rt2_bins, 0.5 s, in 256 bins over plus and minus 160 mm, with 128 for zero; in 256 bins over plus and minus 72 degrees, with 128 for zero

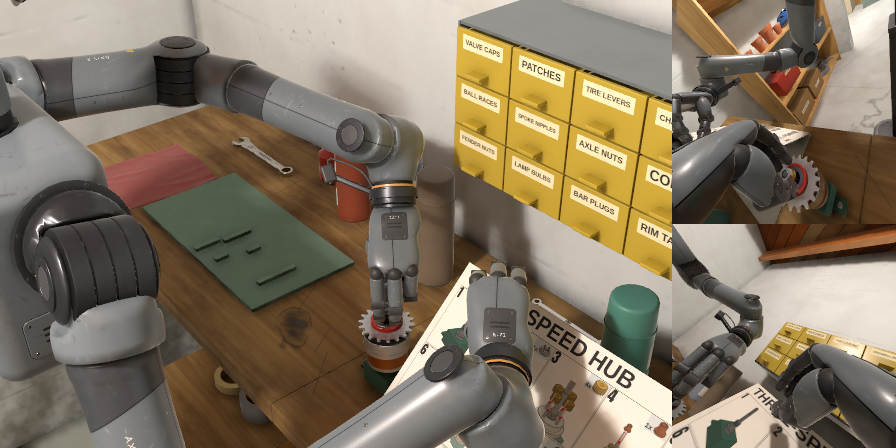R 472 -359 1130, 62 55 -56, 40 39 83, 12, tips 17 32 124, 25 61 124, 6 61 124, -14 61 121. L 448 -196 1042, 0 0 -100, 60 80 0, 21, tips 17 -28 123, 25 -66 125, 6 -65 124, -13 -40 64. Base. Camera -139 -918 1780, 48 68 -54, 80 -60 -5

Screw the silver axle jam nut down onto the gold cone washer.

0 128 128 128 128 128 128 222 128 128 128 128 128 128 128 128 128 128 128 128 128 128 128 128 128 190 199 128 128 128 128 128 128 128 128 128 128 128 128 128 128 128
